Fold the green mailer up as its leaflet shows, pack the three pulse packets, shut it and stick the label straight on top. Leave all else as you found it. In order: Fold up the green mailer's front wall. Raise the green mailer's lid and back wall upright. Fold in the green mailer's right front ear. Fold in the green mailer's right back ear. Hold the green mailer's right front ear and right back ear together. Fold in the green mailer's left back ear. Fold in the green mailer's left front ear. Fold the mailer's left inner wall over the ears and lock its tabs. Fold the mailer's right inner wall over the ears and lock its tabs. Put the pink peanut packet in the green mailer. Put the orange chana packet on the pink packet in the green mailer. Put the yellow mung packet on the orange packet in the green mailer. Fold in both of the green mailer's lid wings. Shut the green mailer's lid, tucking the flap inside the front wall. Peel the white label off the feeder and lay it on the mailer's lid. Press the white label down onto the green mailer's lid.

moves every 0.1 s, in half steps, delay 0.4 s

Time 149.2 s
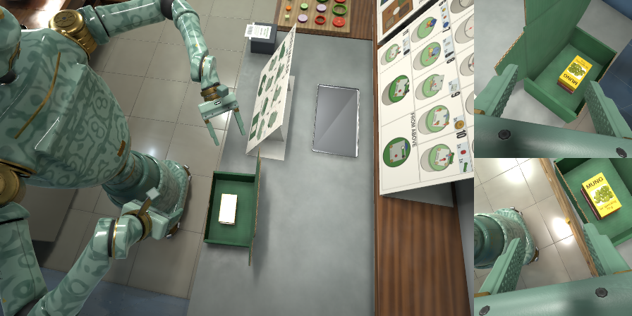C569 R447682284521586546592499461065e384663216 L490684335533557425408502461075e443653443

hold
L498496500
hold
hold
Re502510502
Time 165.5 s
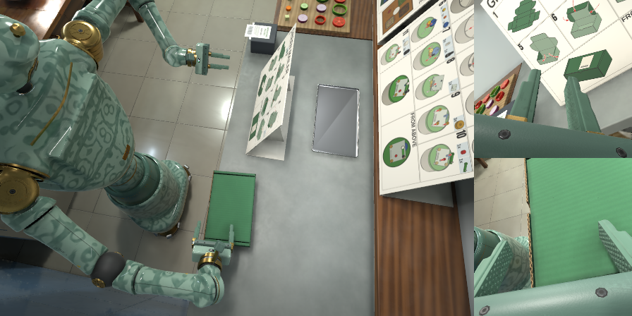C569 R475722277500556583599513491096e403697243 L486707439599514494485583446028e391656483

L514496608526502501500
L514496608528502501500
L515496606528504499500
L514496608526504499500
L514496608526502501500
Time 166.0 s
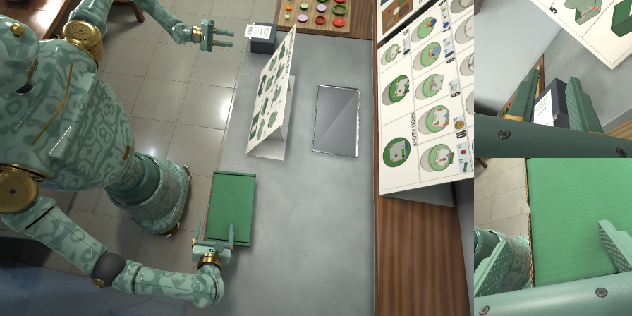C569 R475722277500556583599513491096e403698243 L489706465599516494483593466031e382652484

L515496606528502501500
L515496600526502501500
L509498561516502500500
L504498521
hold
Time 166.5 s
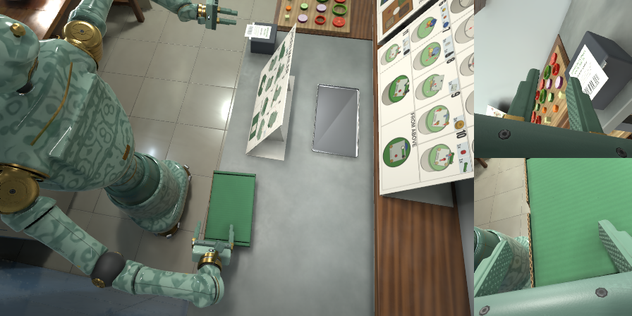C569 R475722277500556583599513491096e403698243 L493705497598517495483598493031e384652484

hold
hold
hold
L502498498
L504498498
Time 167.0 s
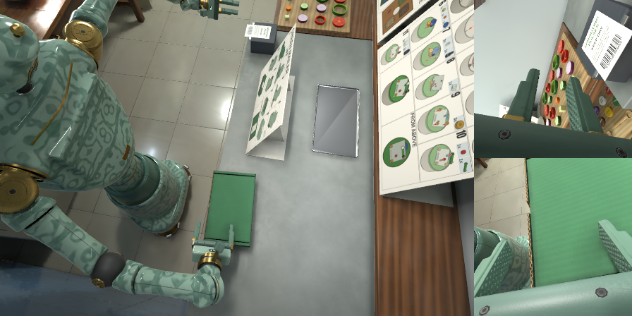C569 R475722277500556583599513491096e403698243 L494704505598517496483599500031e387653483

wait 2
L500500498
hold
R499498490495500506489 L503520492500504498500
R503466470494500503500 L508558483499510492500
R517440454492500497460 L513584477497514488500
R527438441487500491500 L513592477497516488500e584572469
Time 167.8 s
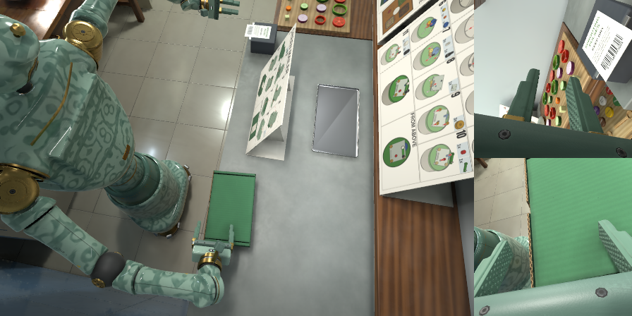C569 R475722277500556583599513491096e403698243 L495704505598517496483599500031e387653483

R533448435485498486460 L518578480499512490500
R535456433484498484463 L530548483501506492500
R528466447487500487500 L538530486500502496500
R513482473493500493500 L543512489
L537506494
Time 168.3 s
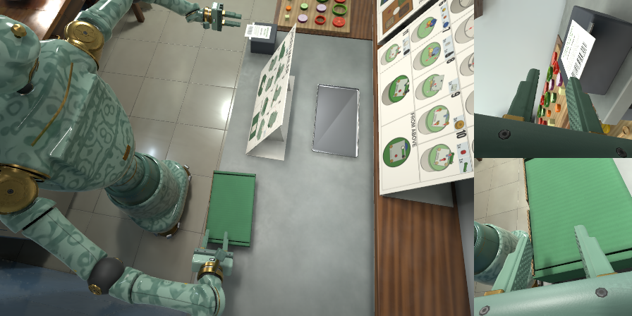C569 R479712267503562578599508490033e408687238 L497721501598509485491600501031e403667477

L518502498
hold
hold
L498498500
R500500500
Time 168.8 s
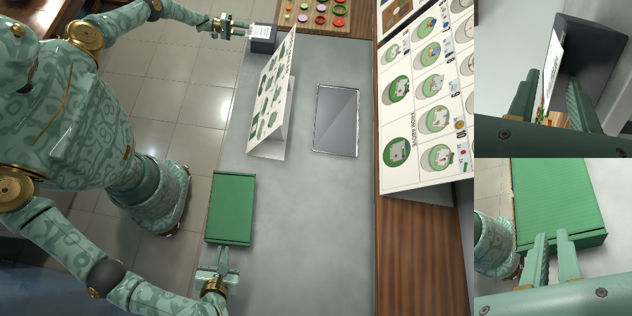C569 R484706258507567574600500490010e411681238 L506727498598506483494600501031e411676471

L500500500500500500469
hold
hold
hold
L496496500
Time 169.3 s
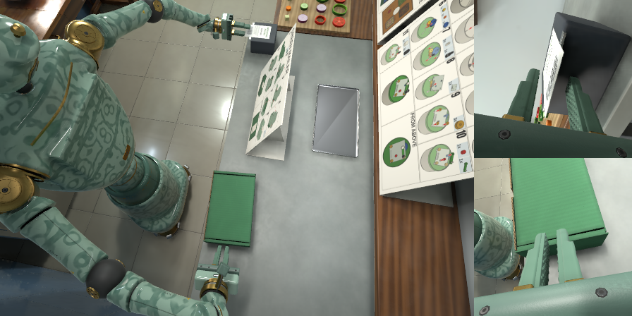C569 R484706258507567574600500490010e411681238 L507727498598507483494600501029e412676471

L494480501
L483452504502500504500
L469426507501500506500
L470432503501502506500
L482464500
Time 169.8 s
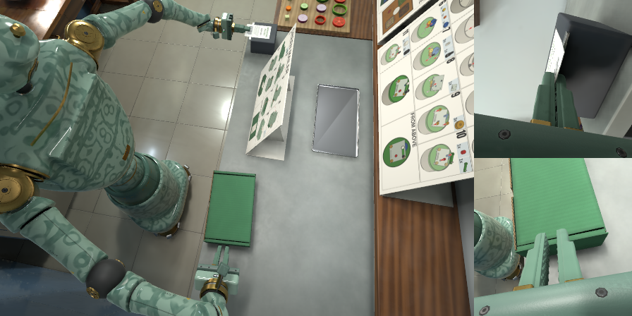C569 R484707258507567574600501490010e411681238 L507726498598506483494600501000e411674473

hold
hold
L500498500
hold
hold
